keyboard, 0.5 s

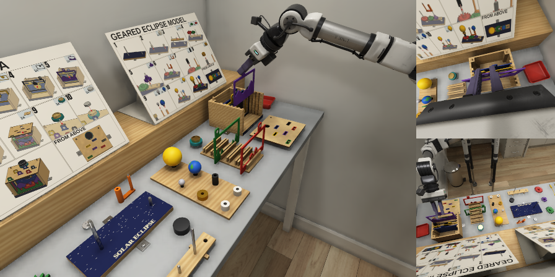R 107 293 863, -55 74 39, 58 0 82, 19. Base. Camera 1260, -2 55 83, 100 4 0

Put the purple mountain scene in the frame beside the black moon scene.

> d1 f55 x19
